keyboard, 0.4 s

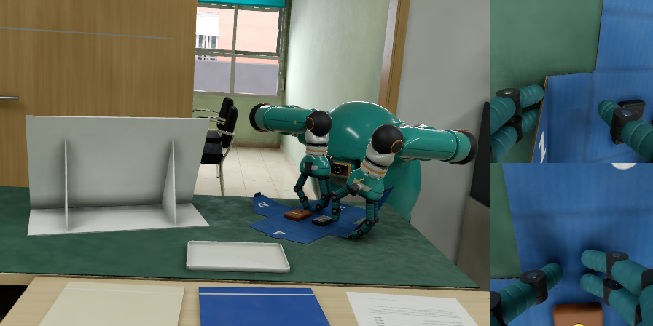R 214 430 1449, 0 100 -1, 79 -1 -61, 15, tips 0 -16 143, 12 17 145, -12 15 145. L 277 413 1258, -26 94 20, -75 -33 58, 47, tips 0 32 145, 12 -32 147, -12 -32 147. Base. Camera 447, 1 21 98, 100 -6 0

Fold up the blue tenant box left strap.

R> z8 L> a24 r32 w18 x2 index 0 1 -1 middle 0 0 -1
